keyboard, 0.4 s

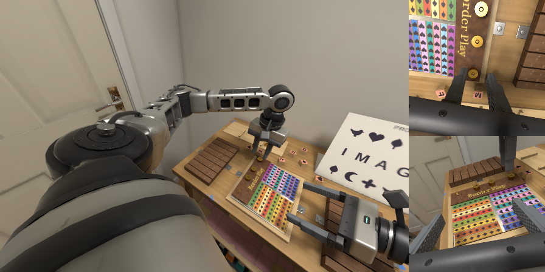R 251 350 174, -65 34 68, 72 0 69, 110. L 204 357 356, 0 100 -1, -71 0 70, 32. Base. Head 57 38. Camera 435, 0 62 79, 100 0 0

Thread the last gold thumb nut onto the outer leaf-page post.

L> d15 f2 w21 q16
